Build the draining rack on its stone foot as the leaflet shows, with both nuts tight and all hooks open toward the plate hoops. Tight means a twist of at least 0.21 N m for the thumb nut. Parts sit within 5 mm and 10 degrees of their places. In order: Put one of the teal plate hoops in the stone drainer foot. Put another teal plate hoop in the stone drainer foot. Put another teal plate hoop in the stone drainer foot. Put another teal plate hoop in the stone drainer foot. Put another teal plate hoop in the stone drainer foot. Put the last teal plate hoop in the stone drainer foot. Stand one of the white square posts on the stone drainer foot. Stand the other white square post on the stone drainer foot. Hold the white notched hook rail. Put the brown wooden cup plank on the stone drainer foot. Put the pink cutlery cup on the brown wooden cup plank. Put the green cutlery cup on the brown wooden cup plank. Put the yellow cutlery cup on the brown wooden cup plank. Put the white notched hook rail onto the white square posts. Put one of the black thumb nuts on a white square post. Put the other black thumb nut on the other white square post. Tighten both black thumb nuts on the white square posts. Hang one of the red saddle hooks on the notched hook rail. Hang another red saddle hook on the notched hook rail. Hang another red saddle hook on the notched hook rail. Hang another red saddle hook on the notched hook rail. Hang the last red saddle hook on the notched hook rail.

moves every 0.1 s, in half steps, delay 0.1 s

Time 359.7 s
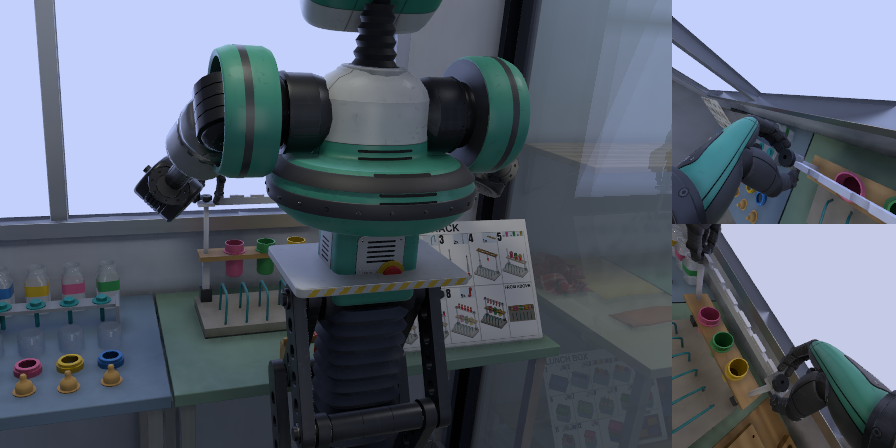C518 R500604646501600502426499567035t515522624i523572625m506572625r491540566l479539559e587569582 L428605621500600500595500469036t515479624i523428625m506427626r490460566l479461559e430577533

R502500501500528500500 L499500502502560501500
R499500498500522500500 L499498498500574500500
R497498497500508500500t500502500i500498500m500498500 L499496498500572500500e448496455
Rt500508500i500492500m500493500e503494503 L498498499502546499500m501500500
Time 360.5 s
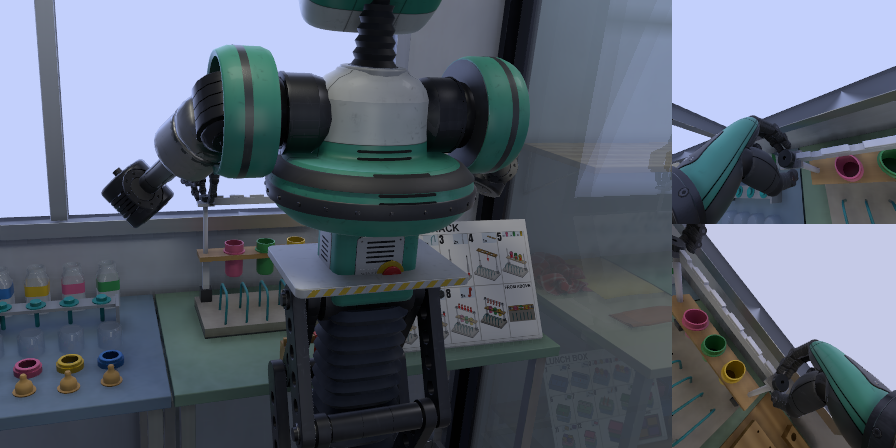C518 R500604646500600502436499577024t515528624i524566625m506566625r491540566l479539559e587570582 L428605621499600500564500423029t515475624i523432626m507432626r490460566l479461559e419577523

R499500498500500500500t503531487i498483495m499484494r500500497 Lt502478494i499510497m499510496r500500497l500500497
Rt503531487i498482494r499500497l501501497 Lt502478493i499511497m499512496
L500500500r500500497l501500497
R502500501r500500497l500501498 Lt502477492i498510497m500514495r500500497
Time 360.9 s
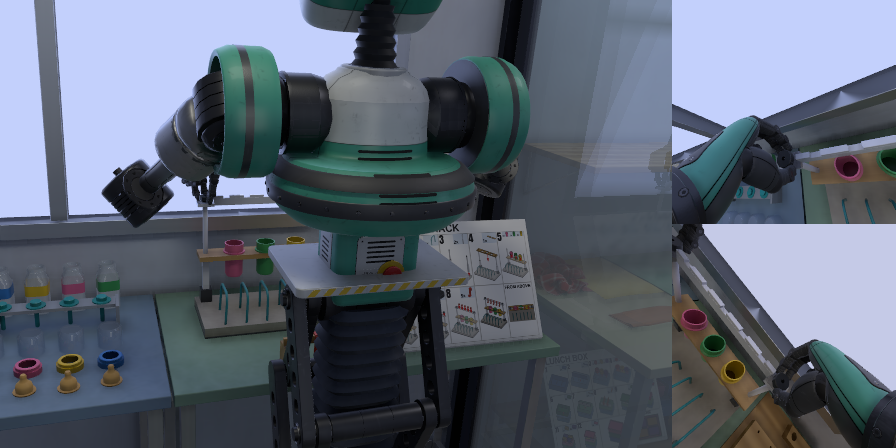C518 R500604646500600502436499577019t516531623i524565625m505564624r490540561l479540555e587570582 L428605621499600500564501423021t515470624i524436625m506433625r490460563l479460557e419577522

R502500501498504499500l500500498 Lt503474490i498512496m499516493l501499498
R502500501500524500500r500501497l500500498 Lt503471488i498513495m499518492r500500497l500500498
R500500500500548500500 L500500500500504500500t504468486i498515494m499519491l500500498
R499500498500560500500t503529488i497485495m500486494r500501498l500501498 L498500499500526500500t504469487i498514495r500499497l500500498
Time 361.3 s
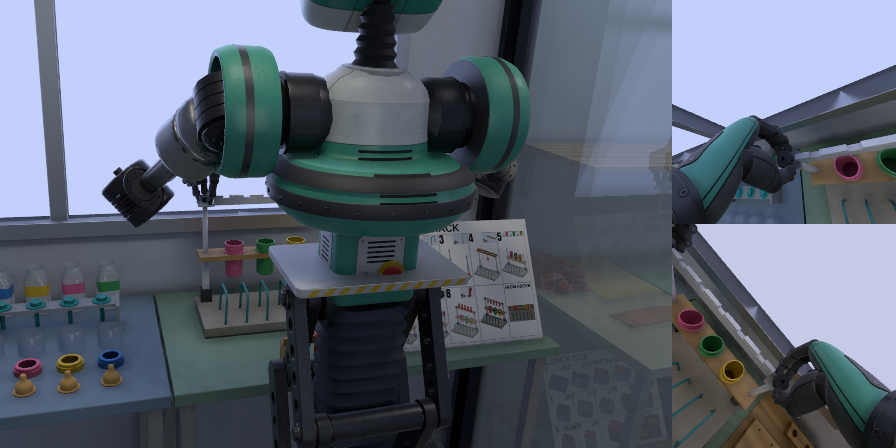C518 R501604647500600501446499584019t515531623i525565625m505564624r490541558l479540553e585571582 L428605621499600500563501423019t515470624i523437625m506433626r490460560l479460554e419577522

R499500498501564498500 L498500499501548498500t503470487i498513495l500499498
R498498499501564498500 L498498499501560498500t503471488m499517493r500499498
R498498499502560501500t503528488r499501499l500501499 L500498500500564500500
R498498499502538501500m500487494 L500498500500564500500t502472489i498512496m499515494r500499499l500499499
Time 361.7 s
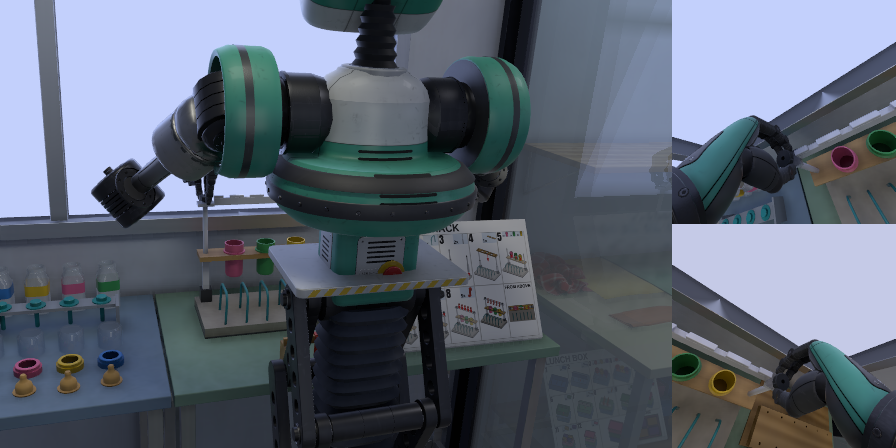C518 R501604646500600501484499599019t515531624i524565625m506564624r490541557l478541551e579573582 L428605621499600500539500408018t516469624i524437624m506435625r490459557l479459552e415576518

Rr499501499 L500498500502560499500
Rr500501499 L500498500502538499500t501473489m500514494r499499499
Lt498474489r499499499
Lm500512494
